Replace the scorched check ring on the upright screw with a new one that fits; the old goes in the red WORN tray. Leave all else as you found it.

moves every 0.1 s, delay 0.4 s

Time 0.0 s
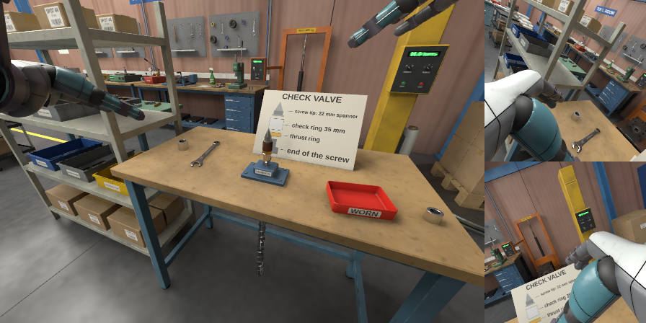C528 R560487352463552577579475556119t521486652i530630654m506630655e651524259 L433521354552551569578505437119t521513652i530370654m506370654e334554265

hold
R500498500 L500498500
R500493499e498499503 L500493499e504504506
R500487498e497496505 L500487499e507503509
R500482499e496491504 L500482500e508500509
R499478499e496485503 L500477500e509496509
R499472499501500500500e496481502 L500473499501500500500e510493511
R500471500e495481503 L500472499e512494514
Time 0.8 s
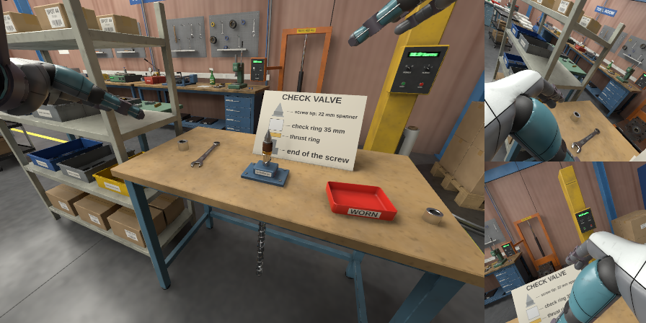C528 R560486352463552577579475556119t521486652i530630654m506630655e651525260 L433520354552551569578505437119t521513652i530370654m506370654e335556266

R501475500e496482502 L500475500e510493512
R501479501e497483501 L500479501e508490508
R500482500e498484500 L500481501e506489505
R499481499e498483500 L500481500e506489504
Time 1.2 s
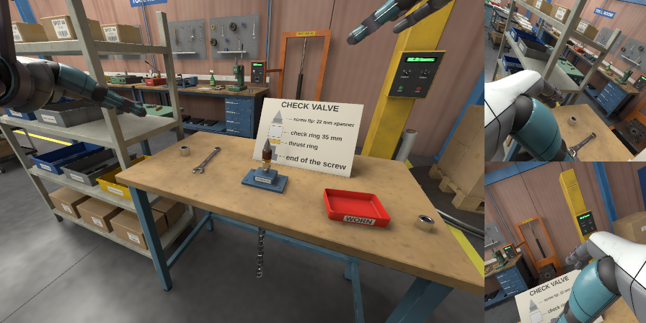C528 R560485354463552577579475556119t521486652i530630654m506630655e649529263 L433519357552550569577506437119t521513652i530370654m506370654e339564273

R500479499e498481500 L500479500e507488505
R500477500e498480500 L500478499e507487506
R500480500e498481499 L500479500e506487505
R500482500e499483499 L500481500e505488503
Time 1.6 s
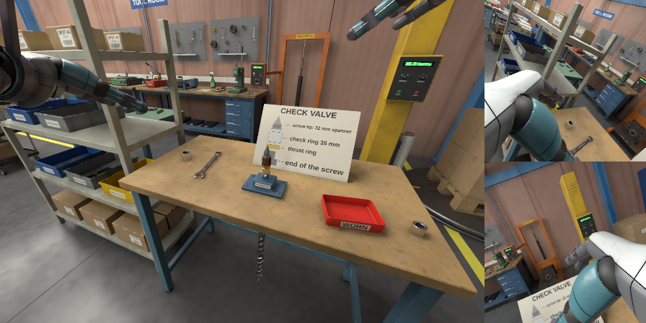C528 R561484356463552577579475555119t521486652i530630654m506630655e648530266 L433518359552550569577506437119t521513652i530370654m506370654e342568278

R500480500e499482499 L500480500e506487504
R500479500e498481499 L500480500e507487504
R500480500e499481498 L500480500e507487504
R500480500e499481498 L500479500e507487503
